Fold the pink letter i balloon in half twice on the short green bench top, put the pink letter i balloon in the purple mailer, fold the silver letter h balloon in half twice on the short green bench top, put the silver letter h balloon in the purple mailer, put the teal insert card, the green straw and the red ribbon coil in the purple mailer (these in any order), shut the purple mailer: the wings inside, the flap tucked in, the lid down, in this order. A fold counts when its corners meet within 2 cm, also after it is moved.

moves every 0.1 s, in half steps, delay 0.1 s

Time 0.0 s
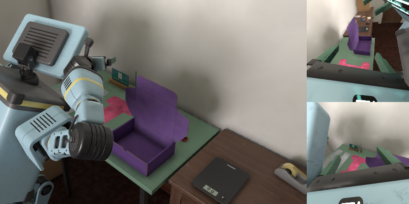C534 R454633519518529594598486485110e467633395 L414644555584541463449535422110e343684617

hold
B496501497
B487502491
B474505482
B461508473
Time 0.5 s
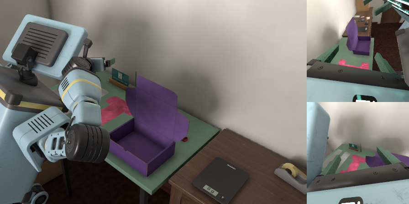C534 R452633514521529593598487482110e460633389 L412645551583541461446535423110e343684614

B451510465
B444511460
B441512458
B440513458
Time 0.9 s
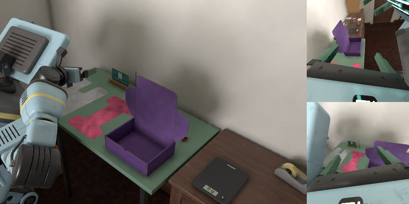C534 R432633486533528590594486470110e429633365 L398645528577541450437535431110e339684602

B443513459
B448511463
B456509469
B467507476
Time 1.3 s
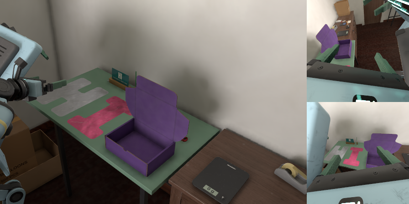C534 R414633468542528586591486461110e396633345 L385644514572541443431536438110e333684591

B479504484
hold
hold
hold
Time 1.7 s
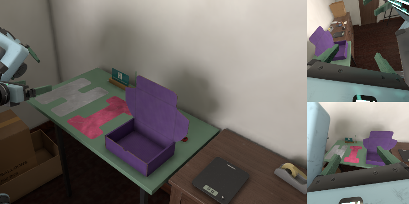C534 R410633464544528585590486458110e388633341 L382644510570541441429536439110e332684589

hold
hold
hold
hold
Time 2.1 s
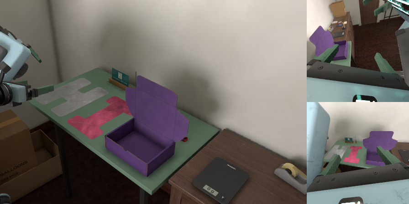C534 R410633464544529585590486458110e388633342 L382644510570541441429536439110e332684589

hold
hold
hold
R500494500e494492499 L500494500
R498480499e481476497 L498480499e493478501
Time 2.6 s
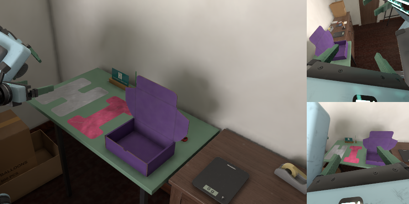C534 R411632464544529585590486458110e388632341 L382643510570541441429535439110e332683589

R496464498501500498500e471458496 L496464498501500498500e487460502
R496454498e470448498 L496454498e488452501
R498450499e471446499 L500450500e491450500
R502458501e475448500 L502458501e489456499
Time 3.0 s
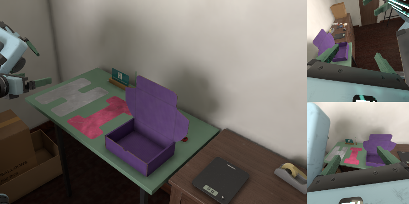C534 R410621464544528585590486458110e381622341 L382633510570540441429536440110e330673589

R504470502e478450500 L504470502e487468500
R504488502499500502500e479462501 L503488504499500502500e488484501
Re488484501
hold
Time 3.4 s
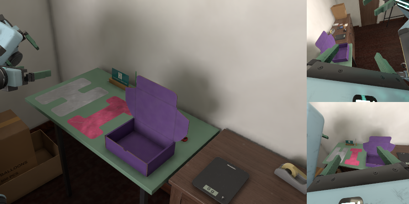C534 R410619464544529585590486458110e377614341 L382631510570541441429535440110e327669589

R501500498 L501500498
L501498498
hold
L504500502499498502500
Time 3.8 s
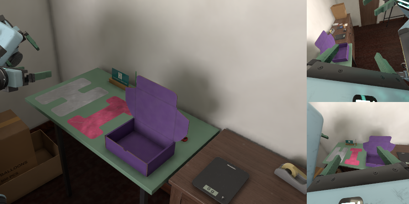C534 R411619464544529585590486458110e377614341 L382631510570541441429535440110e328669589

L514500507495496504500
L530502516491492509500
L548506525486486513500
L564512533483480520500e521512491
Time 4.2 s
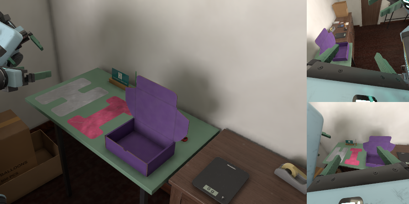C534 R410619464544529585590486458110e377614341 L390632514571542444432524431110e329670589

L578522541480474526500e527514487
L591534550478470529500e525514486
L603548558476464533500e526514484
L607568563476460537500e530518482
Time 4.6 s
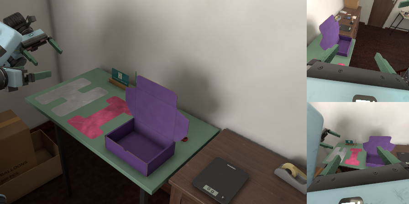C534 R410619464544528585590486458110e377614341 L408638524573549452445500417110e335673585

L609588568478454543500e533520479
L605606571479450545500e535522476
L597622573481448544500e534524475
L586636574486446544500e528524476
